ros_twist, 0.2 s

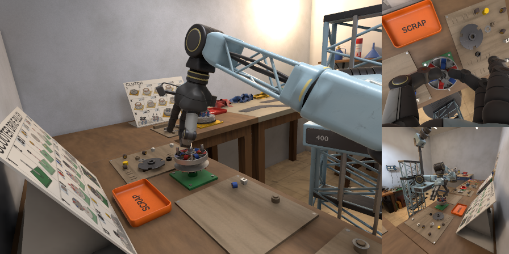R 557 -305 110, 19 -25 -95, -57 -82 10, 12, tips 0 -20 158, 30 104 173, 0 16 161, -30 101 173. Base. Camera 950 187 321, -64 -73 -26, -73 67 -9

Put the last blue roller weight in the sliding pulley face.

twist: {linear: {x: -0.016, y: 0.012, z: 0.120}, angular: {x: 0.25, y: 0.20, z: 0.62}}
gripper: {position: 0.026}
thumb: {thumb_x: 0.000, thumb_y: -0.014, thumb_z: 0.000}
index: {index_x: 0.000, index_y: 0.017, index_z: -0.016}
middle: {middle_x: 0.000, middle_y: 0.016, middle_z: -0.001}
ring: {ring_x: 0.000, ring_y: 0.030, ring_z: -0.025}
cmd_vel: {linear: {x: 0.000, y: 0.000}, angular: {z: 0.00}}
